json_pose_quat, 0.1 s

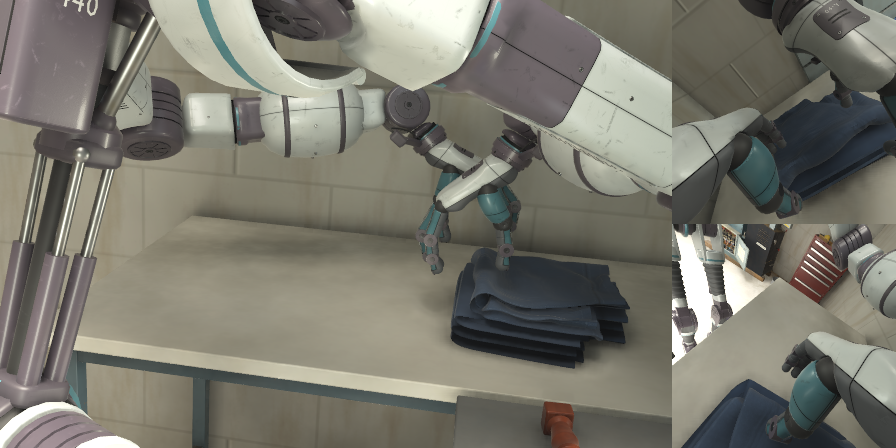R 625 -86 117, 6 -14 -99, -42 89 -15, 81, tips 21 7 153, 30 108 154, 6 109 154. L 774 -17 120, 6 -13 -99, -41 90 -14, 81, tips 21 -8 153, 30 -109 155, 6 -109 154. Base. Camera -474 -622 500, 78 57 -27, 60 -80 6
{"right": {"position": [0.625, -0.086, 0.117], "rotation": [0.014, -0.218, 0.973, -0.075], "gripper": 0.081, "thumb": [0.021, 0.007, 0.153], "index": [0.030, 0.108, 0.154], "middle": [0.006, 0.109, 0.154]}, "left": {"position": [0.774, -0.017, 0.120], "rotation": [0.016, -0.214, 0.974, -0.069], "gripper": 0.081, "thumb": [0.021, -0.008, 0.153], "index": [0.030, -0.109, 0.155], "middle": [0.006, -0.109, 0.154]}, "base": [0.000, 0.000, 0.000]}

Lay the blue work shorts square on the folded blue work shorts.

{"right": {"position": [0.624, -0.083, 0.127], "rotation": [0.010, -0.218, 0.974, -0.066], "index": [0.029, 0.108, 0.155], "middle": [0.006, 0.109, 0.155]}, "left": {"position": [0.772, -0.013, 0.131], "rotation": [0.011, -0.216, 0.974, -0.061], "thumb": [0.022, -0.007, 0.154]}}
